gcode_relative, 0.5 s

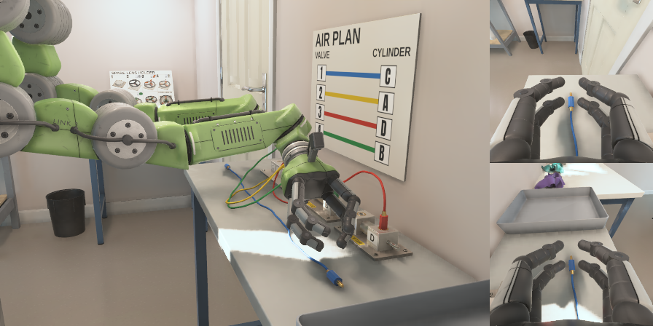R 532 -337 72, -5 -86 -50, -100 6 0, 20, tips 18 -18 146, 18 18 146, -18 19 146, -18 -18 146. L 538 323 73, 4 86 -51, 100 -5 0, 20, tips 18 18 147, 18 -18 146, -18 -19 146, -18 18 146. Base. Camera 253 -830 321, 27 93 -24, 96 -28 -1

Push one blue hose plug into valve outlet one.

T1 G91 G1 X-0.4 Y0.1 Z-2.7 A-0.2 B0.0 C0.2 S20.7
T2 G91 G1 X0.0 Y0.3 Z-3.5 A0.1 B0.4 C-0.1 S20.2
